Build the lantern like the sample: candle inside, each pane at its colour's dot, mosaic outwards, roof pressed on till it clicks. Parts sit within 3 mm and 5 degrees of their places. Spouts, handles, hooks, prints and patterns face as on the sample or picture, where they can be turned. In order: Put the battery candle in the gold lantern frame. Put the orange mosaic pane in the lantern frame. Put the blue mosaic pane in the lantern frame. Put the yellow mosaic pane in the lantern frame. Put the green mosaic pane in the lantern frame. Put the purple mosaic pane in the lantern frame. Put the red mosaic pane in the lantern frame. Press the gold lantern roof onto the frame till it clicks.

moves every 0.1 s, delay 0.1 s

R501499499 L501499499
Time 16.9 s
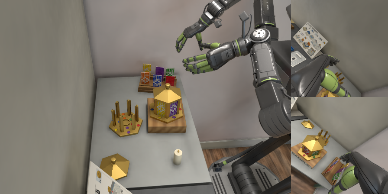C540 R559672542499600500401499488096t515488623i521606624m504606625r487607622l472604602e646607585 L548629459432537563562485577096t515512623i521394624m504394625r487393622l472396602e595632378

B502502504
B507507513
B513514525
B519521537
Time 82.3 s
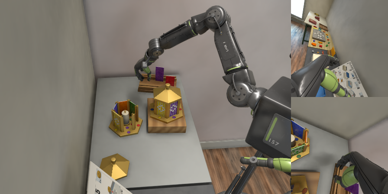C540 R504708532524597502420518557023t515527625i524565626m507566625r490541566l479539559e573614499 L559629325407537507502485599096t515512623i521394624m504394625r487393622l472396602e646632291

R517499534502531501500
R517500534502531501500e484501494
R518500534504531502500e482502494
R518500534505531502500
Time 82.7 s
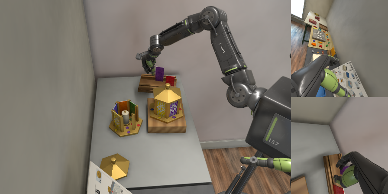C540 R512708547522597494456515588023t515528625i524565626m507566625r490541566l479539559e567614497 L559629325407537507502485599096t515512623i521394624m504394625r487393622l472396602e646632291

R518501534506531501500
R518502533506530500500
R517503531507528500500
R515504527507525499500
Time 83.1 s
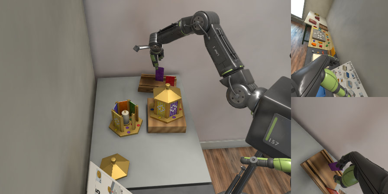C540 R519709562517598493501507600023t515528625i524565626m507566625r490541566l479539559e560620497 L559629325407537507502485599096t515512623i521394624m504394625r487393622l472396602e646632291

R512505520505518499500
R508506512503511499500
R504503505502506499500
hold
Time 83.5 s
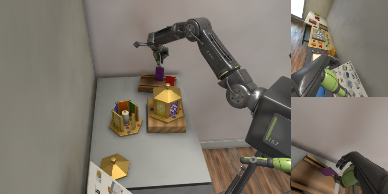C540 R524712570516599495524501597023t515528625i524565626m507566625r490541566l479539559e556625499 L558629326408537507502485599096t515512623i521394624m504394625r487393622l472396602e646632291

hold
R500506499t500505500i500494500m500496501
R500513499
R500514499500499501500t500505500i500494500m500495500
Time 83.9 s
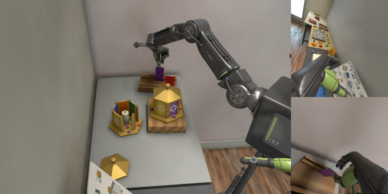C540 R524713570517598495526500597022t515528625i524564626m507566625r490541566l479539559e555627499 L559629325407537507502485599096t515512623i521394624m504394625r487393622l472396602e646632291

R500512499t500505500i500493500m500494500
R501508499t500505500i500494500m500494500
R501503499t500505500i500493500m500494500
Rt500505500i500494500m500494500
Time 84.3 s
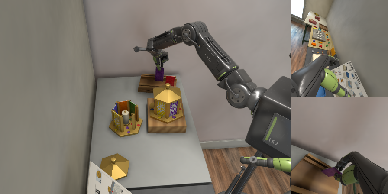C540 R524719570516599495525500597007t515535625i524556626m507559626r490541566l479539559e554630500 L558629326408537507502485599096t515512623i521394624m504394625r487393622l472396602e646632291

R500499499i500497499m500494499
Rt500504499i499496498m500499499
R500500499t501509497i499496498m499498498r500500498l500500498
Rt501511496r500500497
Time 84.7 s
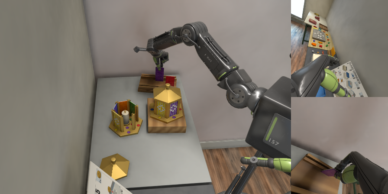C540 R524720570516599495525500597001t515535625i524550626m507554625r490541566l479539559e553630500 L559629325407537507502485599096t515512623i521394624m504394625r487393622l472396602e646632291

Rt502511496i500499499l501500497
Rt502510497r500500497
Rr500500497l501501498
R501497499
R501487499t503510497r500500497l500500498
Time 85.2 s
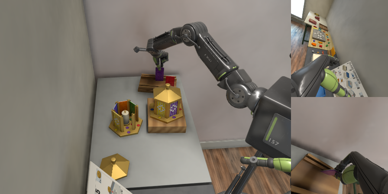C540 R524720570516599495525500597001t514536625i524550626m506554625r490541561l479540555e554630500 L559629325407537507502485599096t515512623i521394624m504394625r487393622l472396602e646632291

R501473499
R501456499m500497498r500501497l500500498
R501446499e510477492
R501448499
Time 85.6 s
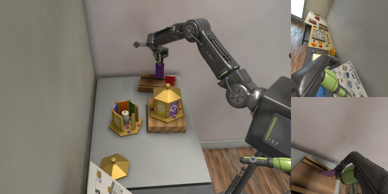C540 R523706570516599496525500597001t514536625i524550626m506554625r490541558l479540553e558621497 L558629326407537507502485599096t515512623i521394624m504394625r487393622l472396602e647632291

R499458497i499499499m500497499r500501498l500501498
R493470492498496500500
R485480484495490500500
R474484473491483499500
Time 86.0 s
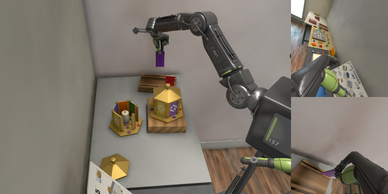C540 R521690568516598494521502598001t514536625i523550626m506554625r490542556l478541551e561615495 L559629325407537507502485599096t515512623i521394624m504394625r487393622l472396602e646632291

R465485463489477498500
R460486457488473497500
R459488456488472497500e492503498
R459490455489471496500
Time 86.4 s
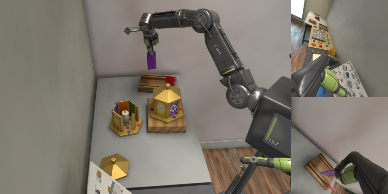C540 R505684551524596485485519597001t514536625i523550626m506554625r490542556l478541551e561615494 L559629325407537507502485599096t515512623i521394624m504394625r487393622l472396602e646632291

R460491455490470494500
R461492455490470493500
R463492456491470493500
R465493456493469493500e471515487
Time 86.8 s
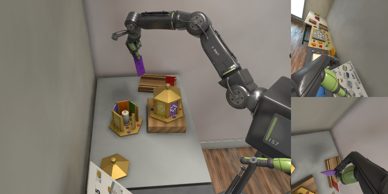C540 R488681532540591486447535577001t514536625i523550626m506554625r490542556l478541551e551620492 L558629325408537507502485599096t515512623i521394624m504394625r487393622l472396602e646632291

R466493456495469493500e469514482
R468494456496469493500e469516479
R471495457497469494500e471514477
R475496458498469495500e475510476
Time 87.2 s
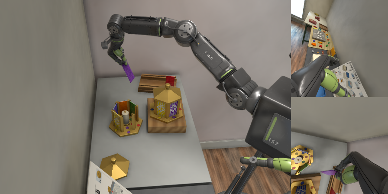C540 R473678514553585502423547542001t514536625i523550626m506554625r490542556l478541551e538626483 L558629325408537507502485599096t515512623i521394624m504394625r487393622l472396602e646632291

R477496459498468495500e478509474
R480496460499468496500
R483497462499468498500
R487498464499468499500
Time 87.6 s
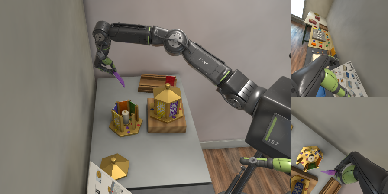C540 R462677497552581528416554501001t514536625i523550626m506554625r490542556l478541551e531627473 L558629325408537507502485599096t515512623i521394624m504394625r487393622l472396602e646632291

R491498466500469500500
R495499469499469502500t504511497i500499499r499501499l500501500
R499500472497469503500e510491509
R504501475496470504500
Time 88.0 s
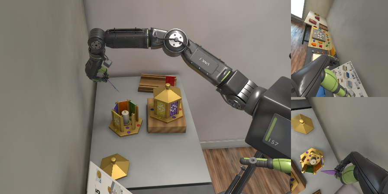C540 R456677483533581548425553461001t515536625i523550626m506554625r490542556l478542551e533624474 L558629325408537507502485599096t515512623i521394624m504394625r487393622l472396602e646632291

R508502478495470504500
R512504481492471504500
R516506485490472505500e518512533
R520507489488472504500e520517534
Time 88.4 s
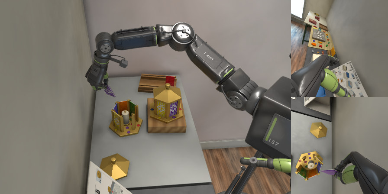C540 R458680474504587549447543427001t515537625i523550626m506554625r489543556l478542551e541626486 L558629325408537507502485599096t515512623i521394624m504394625r487393622l472396602e646632291

R525507492487473503500e520521533
R529509495484474502500e522519530
R531511499482475500500e520518525
R532511503483477499500
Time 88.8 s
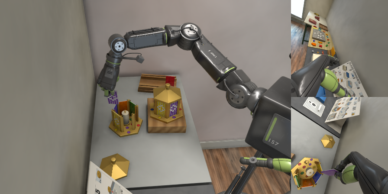C540 R467684470485594530476526406001t515537625i523550626m506554625r489543556l478542551e549632497 L558629325408537507502485599096t515512623i521394624m504394625r487393622l472396602e646632291

R531513504484480498500
R524512504488487497500
R516510504492492497500
R508505502496496498500
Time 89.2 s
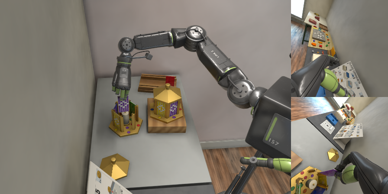C540 R479691471482598501507502400001t515537625i523550626m506554625r489543556l478542551e556639505 L558629325408537507502485599096t515512623i521394624m504394625r487393622l472396602e646632291

R503501500
hold
hold
hold
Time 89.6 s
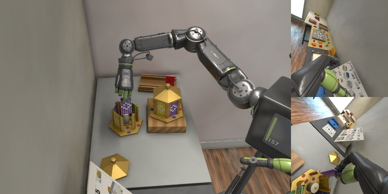C540 R480693471483599498509500400001t515537625i523550626m506554625r489543556l478542551e556640505 L558629325408537507502485599096t515512623i521394624m504394625r487393622l472396602e646632291

hold
R501498501
hold
hold
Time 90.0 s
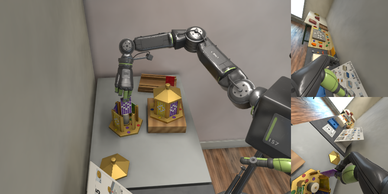C540 R480693471483599498509500400001t515537625i524550626m506554625r489543556l478542551e556640505 L558629325408537507502485599096t515512623i521394624m504394625r487393622l472396602e646632291

R502498500t502511496m500498499
hold
hold
R502500498499500500500
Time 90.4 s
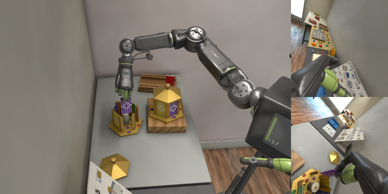C540 R481692471483599499509500400001t515537624i524551626m506555625r489543556l478542551e556640505 L558629325408537507502485599096t515512623i521394624m504394625r487393622l472396602e646632291

R502501497498501499500
R502502498
R502503499
R502505500
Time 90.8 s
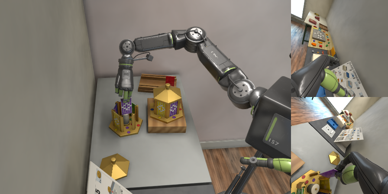C540 R481694470484599497508498400001t515537624i524551626m506555625r489543556l478542551e556640505 L558629325408537507502485599096t515512623i521394624m504394625r487393622l472396602e646632291

R501506500
hold
R501504500
hold
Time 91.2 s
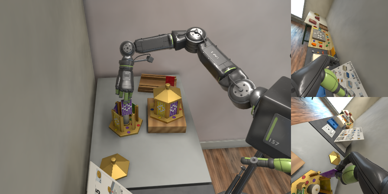C540 R481695470483599497508498400000t514537624i524551626m506555625r489543556l478542551e556641505 L559629325407537507502485599096t515512623i521394624m504394625r487393622l472396602e646632291

hold
R501498500
R501493500
R501491500
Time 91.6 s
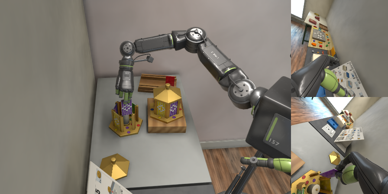C540 R481695470484599497508498400001t514538624i524551626m506555626r489543556l478542551e556641505 L558629325408537507502485599096t515512623i521394624m504394625r487393622l472396602e646632291

R501490500
R502492499t504510497m499496498
R502496499
hold
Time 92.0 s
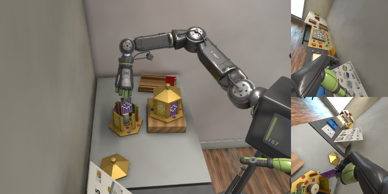C540 R481692470484599497508498400001t515538624i524551626m506555625r489543556l478542551e556640505 L558629325408537507502485599096t515512623i521394624m504394625r487393622l472396602e646632291

hold
hold
hold
R501498499
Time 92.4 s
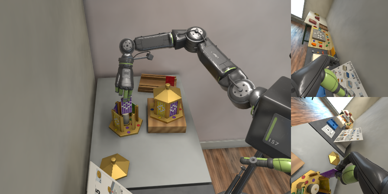C540 R481692471484599497508498400001t515537624i524551626m506555625r489543556l478542551e556640505 L558629325408537507502485599096t515512623i521394624m504394625r487393622l472396602e646632291

hold
hold
hold
R502500501497500499500
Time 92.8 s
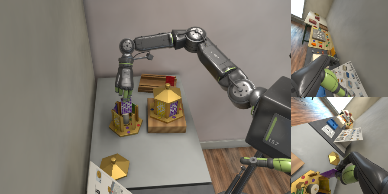C540 R481692470484599497508498400001t515537624i524551626m506555625r489543556l478542551e556640505 L558629325408537507502485599096t515512623i521394624m504394625r487393622l472396602e646632291

R503502502496500498500
R503504501497500498500e499510502
R502505500
R501506500
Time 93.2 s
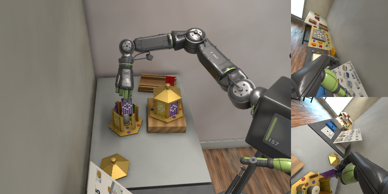C540 R482694471486599492508493401001t515537624i524551626m506555625r489543556l478542551e556643506 L558629325408537507502485599096t515512623i521394624m504394625r487393622l472396602e646632291

R501506499
R502504499
hold
hold
